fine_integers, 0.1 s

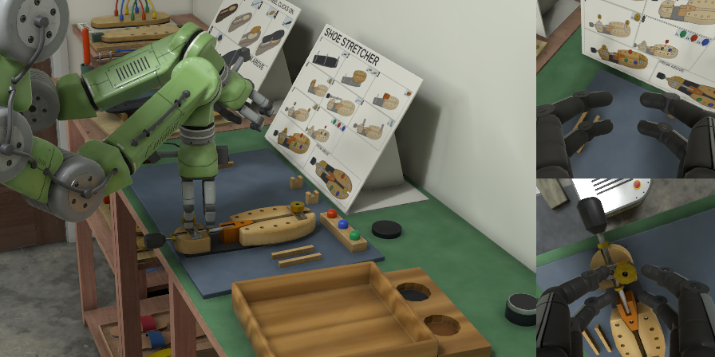R 398 -31 68, -1 0 -100, 31 95 0, 36, tips 18 -26 146, 18 26 146, -18 23 146, -18 -23 146. L 609 207 138, 61 26 -74, 40 -92 0, 28, tips 18 22 130, 18 -21 130, -18 -22 131, -18 22 131. Base. Camera -99 -1367 816, 39 82 -43, 91 -42 2
39763,-3089,6800,-4912,-30977,37,3593,1802,-2585,14631,1842,2608,14622,-1842,2335,14578,-1842,-2341,14570,60948,20730,13811,-27496,-5704,-10531,2751,1840,2202,13026,1842,-2149,13028,-1842,-2194,13069,-1842,2190,13066,0,0,0

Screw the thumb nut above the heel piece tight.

39823,-2227,6872,3071,-31246,-5,3630,1801,-2629,14635,1842,2648,14669,-1842,2540,14647,-1842,-2464,14589,60938,20742,13811,-27498,-5704,-10532,2762,1840,2196,13026,1842,-2173,13039,-1842,-2220,13080,-1842,2151,13075,0,-6,1
